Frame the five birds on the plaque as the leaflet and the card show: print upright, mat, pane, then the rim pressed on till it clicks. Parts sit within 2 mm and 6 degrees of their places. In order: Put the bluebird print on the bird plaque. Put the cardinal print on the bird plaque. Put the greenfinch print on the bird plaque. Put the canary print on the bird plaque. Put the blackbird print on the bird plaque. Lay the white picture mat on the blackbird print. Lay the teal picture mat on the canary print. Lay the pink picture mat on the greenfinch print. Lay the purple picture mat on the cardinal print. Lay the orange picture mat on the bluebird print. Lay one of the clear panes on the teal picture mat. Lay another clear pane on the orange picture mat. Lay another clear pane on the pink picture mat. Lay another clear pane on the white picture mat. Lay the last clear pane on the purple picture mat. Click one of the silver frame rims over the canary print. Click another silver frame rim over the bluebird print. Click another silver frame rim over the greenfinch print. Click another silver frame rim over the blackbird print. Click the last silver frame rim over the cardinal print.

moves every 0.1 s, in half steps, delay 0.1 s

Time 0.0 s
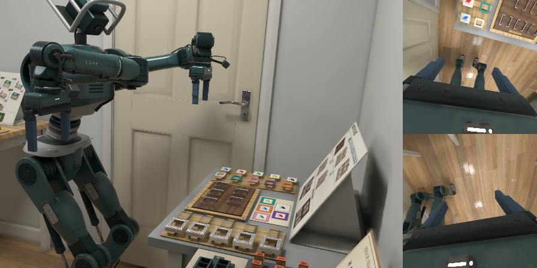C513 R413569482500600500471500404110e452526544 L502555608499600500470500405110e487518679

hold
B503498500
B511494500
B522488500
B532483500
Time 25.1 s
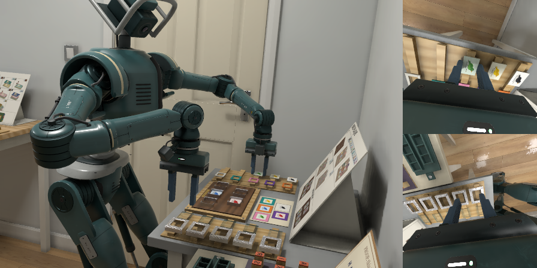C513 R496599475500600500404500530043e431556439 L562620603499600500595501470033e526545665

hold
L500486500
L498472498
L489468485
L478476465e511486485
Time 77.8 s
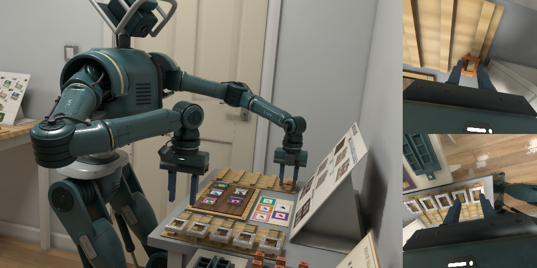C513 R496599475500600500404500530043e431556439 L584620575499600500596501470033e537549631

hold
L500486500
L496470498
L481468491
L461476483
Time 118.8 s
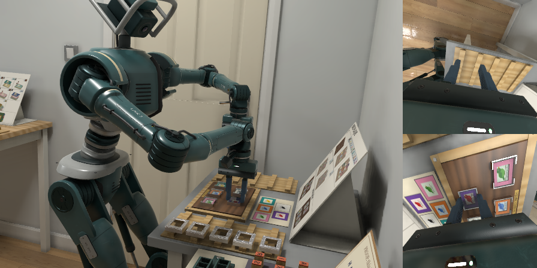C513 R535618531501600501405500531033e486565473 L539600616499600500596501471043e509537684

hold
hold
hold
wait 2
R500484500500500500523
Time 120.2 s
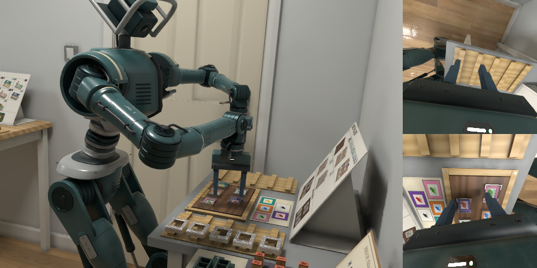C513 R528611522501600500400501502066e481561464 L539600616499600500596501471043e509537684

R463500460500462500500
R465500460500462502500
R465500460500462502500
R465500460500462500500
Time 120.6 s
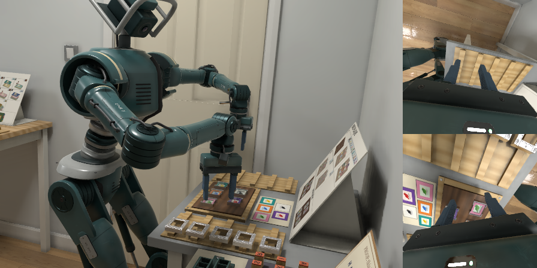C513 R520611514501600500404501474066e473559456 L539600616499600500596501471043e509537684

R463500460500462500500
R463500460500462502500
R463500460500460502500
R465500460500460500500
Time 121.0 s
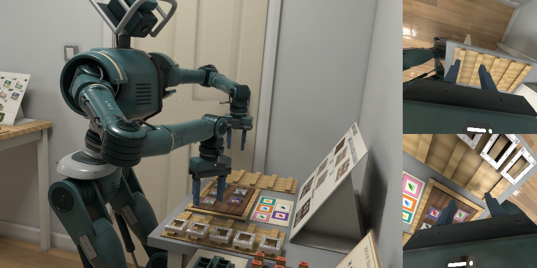C513 R513611505500600501415501448066e464556449 L539600616499600500596501471043e509537684

R465500460500462500500
R465500458500462500500
R463500458500462500500
R463502460500460500500
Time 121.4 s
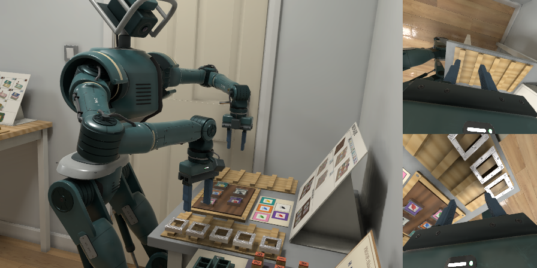C513 R505611496501600501433501425066e453553443 L539600616499600500596501471043e509537684

R465502460500460502500
R465502460500462502500
R465502462500464500500
R472502470498470500500
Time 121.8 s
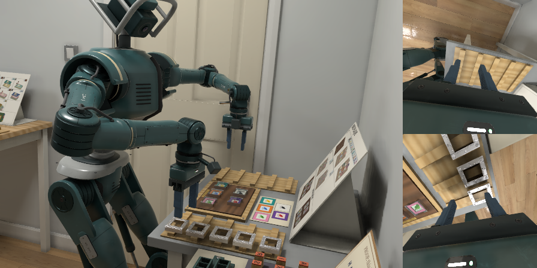C513 R498611488500600501457501410066e442549439 L539600616499600500596501471043e509537684

R483502479498480500500
R491502489500490500500
hold
hold
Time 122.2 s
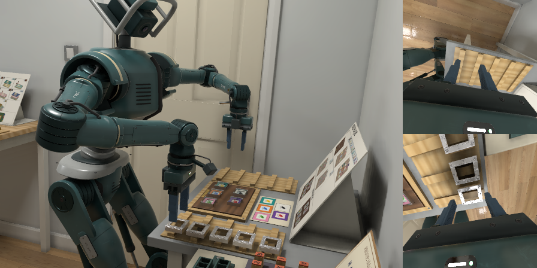C513 R494611484501600500469501405066e435547437 L539600616499600500596501471043e509537684

hold
R500510500
R500522500
R500528500
R500526500
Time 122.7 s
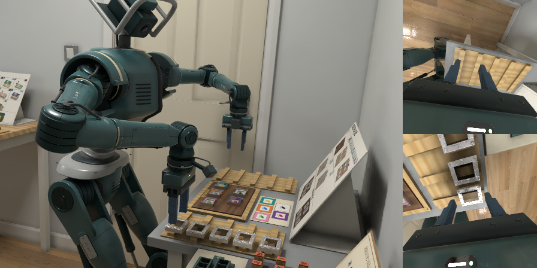C513 R494614484500600501469501405066e435548438 L539600616499600500596501471043e509537684

R500520500
R500516500
R500510500
R500506500
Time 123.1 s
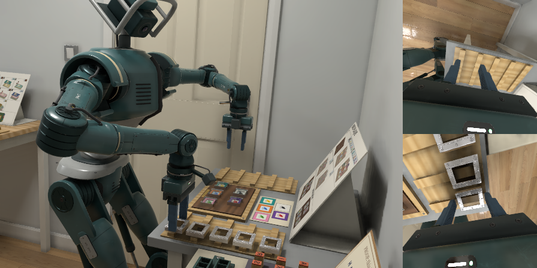C513 R494618484501600500469501405066e435549438 L539600616499600500596501471043e509537684

hold
hold
R500500500500500500481
hold
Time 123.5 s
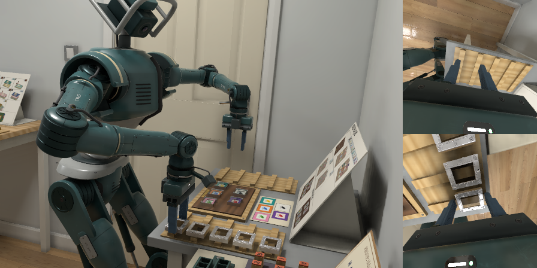C513 R494619484501600500469501405066e435549438 L539600616499600500596501471043e509537684

hold
hold
hold
hold
R500482500
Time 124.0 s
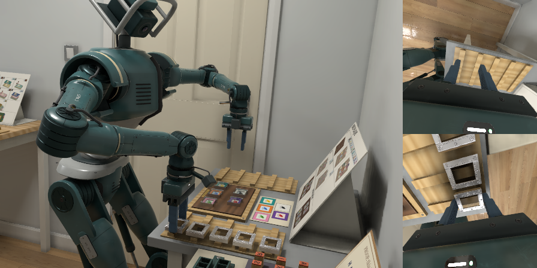C513 R494619484500600500469500405056e435550438 L539600616499600500596501471043e509537684

R502464504
R507462518
R514470535
R526480562
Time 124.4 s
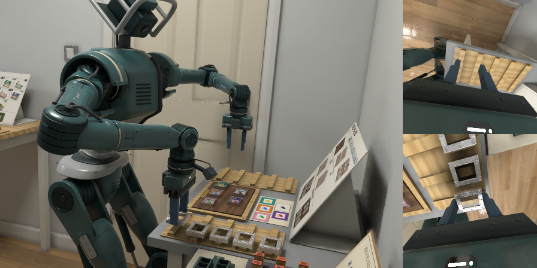C513 R495614485501600500469501405056e436548438 L539600616499600500596501471043e509537684

R536488584
R538494594
R538498594
R538500594e598522552
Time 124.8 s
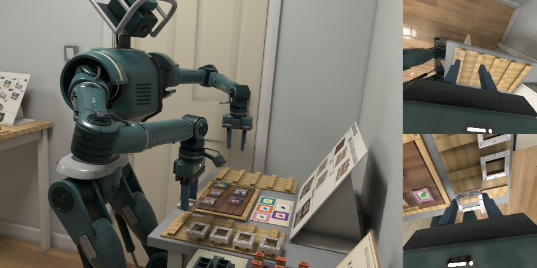C513 R501610501500600500469500405056e453554443 L539600616499600500596501471043e509537684

R538500594e594516558
R538500596
R538500596
R538500596
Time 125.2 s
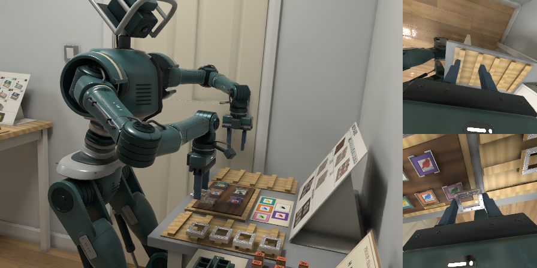C513 R509610522500600500469500405056e473558455 L539600616499600500596501471043e509537684

R538500596
R538500596
R540498596
R540498594500498498500
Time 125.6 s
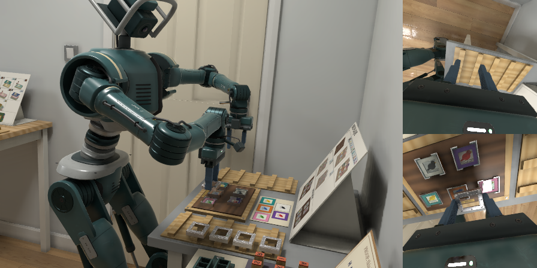C513 R517611542500600500469500405056e488560473 L539600616499600500596501471043e509537684

R538500590
R529500572
R521500551
R512500525
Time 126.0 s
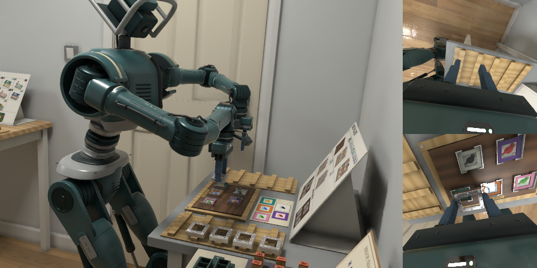C513 R525610561500600500470500405056e497560491 L539600616499600500596501471043e509537684

hold
hold
hold
hold
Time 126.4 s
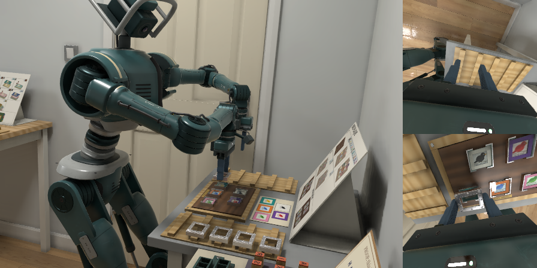C513 R526611564500600500470500405056e499560494 L539600616499600500596501471043e509537684

hold
R498504500502500498500
R498508500502500496500
R498510498502500494500
R498512498504500494500
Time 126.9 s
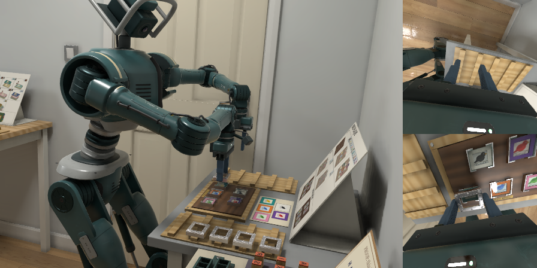C513 R526612564503600501470502405056e498560493 L539600616499600500596501471043e509537684

R498512500504500494500
R498510500502500494500
R500510500502500496500
R500510500502500496500
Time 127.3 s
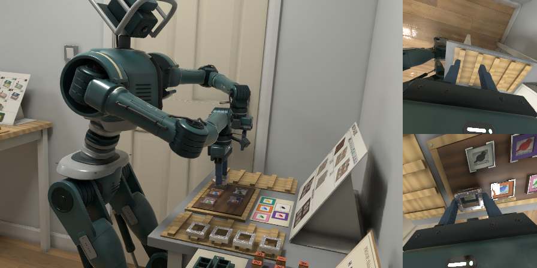C513 R526614564507600503470505405056e497562491 L539600616499600500596501471043e509537684

R500510500
R500508500
R500506500
R502502502
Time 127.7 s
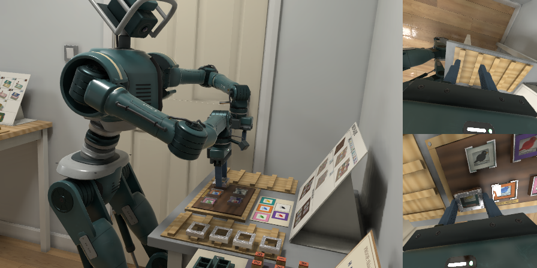C513 R526616564509600503470506405056e496563491 L539600616499600500596501471043e509537684

R504502504
R504502504500500502500
R502502502498500506500
R502504500497500510500
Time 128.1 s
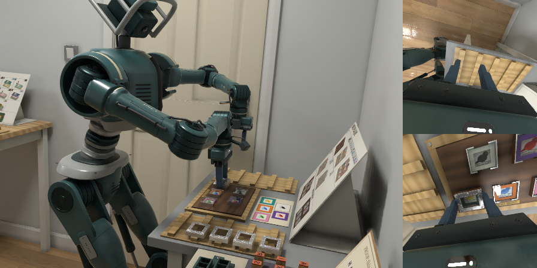C513 R526617564507600503470505405056e497563491 L539600616499600500596501471043e509537684

R500506500497500510500
R500506500497500508500
R500504500
hold
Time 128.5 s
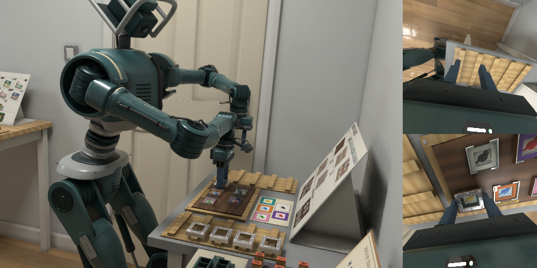C513 R527618564501600501469501405056e497563494 L539600616499600500596501471043e509537684

hold
R500504500
R498510500
R498514500
R500516500
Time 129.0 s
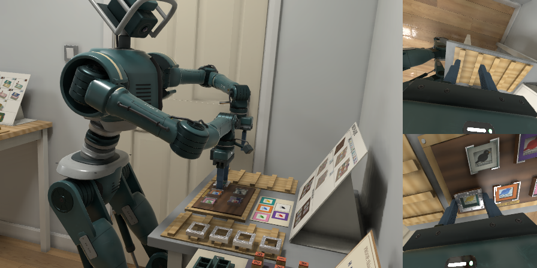C513 R526619564501600501470501405056e497563494 L539600616499600500596501471043e509537684

R500522500
R500526500e492518503 L502502500
R500526500500500502500
hold
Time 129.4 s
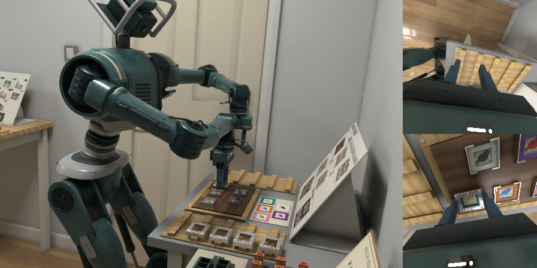C513 R526619564501600500470501405057e497564494 L539600616499600500596501471043e509537684

hold
hold
R500516500
R500508500
R500504500
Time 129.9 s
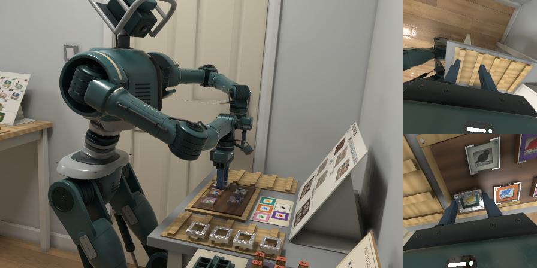C513 R526619564500600500470500405057e497564495 L539600616499600500596501471043e509537684

R500498500
hold
hold
R500498500500500500510
hold
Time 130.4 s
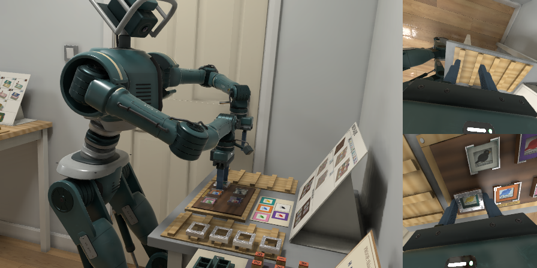C513 R526619564500600500470500405056e497564494 L540600616499600500596501471043e509537684

hold
hold
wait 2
R500484500
R500468496
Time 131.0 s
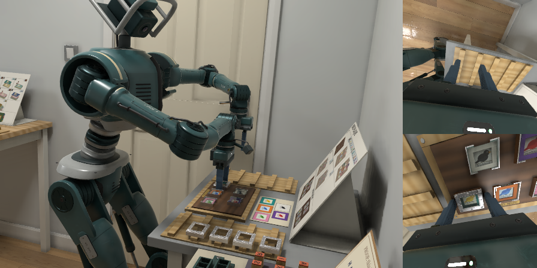C513 R526619564500600500470500405066e497564494 L540600616499600500596501471043e509537684

R495464482
R489472461
R485482431
R480488409
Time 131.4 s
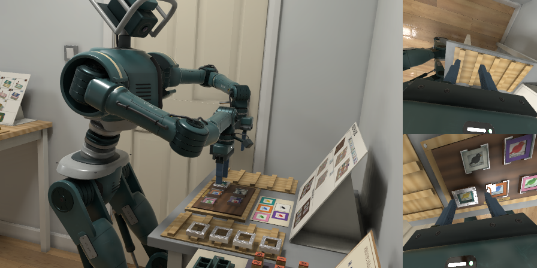C513 R525612560501600500470500405066e497561490 L540600616499600500596501471043e509537684

R478494401
R477498399
R477502399e443498418
R475502399
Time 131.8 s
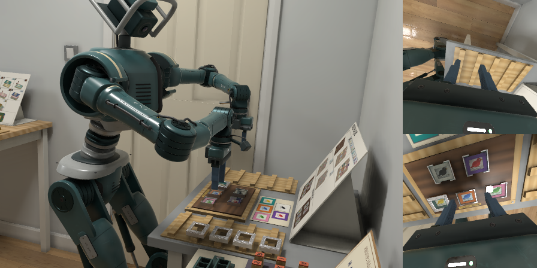C513 R521611540501600501470501405066e488559471 L540600616499600500596501471043e509537684

R475502399
R477500399
R478500401500500502500
R477500399
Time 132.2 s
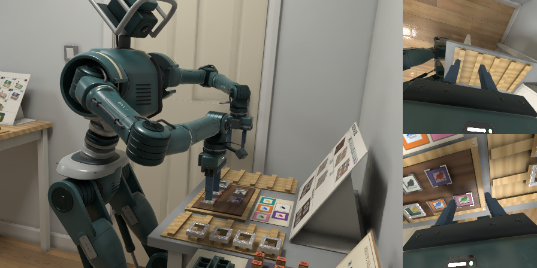C513 R516611518501600501470501405066e474557455 L540600616499600500596501471043e509537684

R477500399
R477502399
R477502399
R478502403
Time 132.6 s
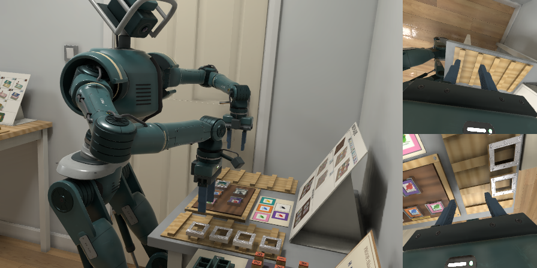C513 R512611497500600501470501405066e457553444 L540600616499600500596501471043e509537684

R483502423
R489502449
R494502472
hold
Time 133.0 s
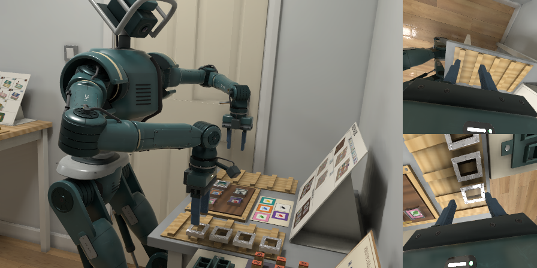C513 R508611480500600501470501405066e444549439 L540600616499600500596501471043e509537684

hold
hold
R500510500
R500520500500502500500
R500526500
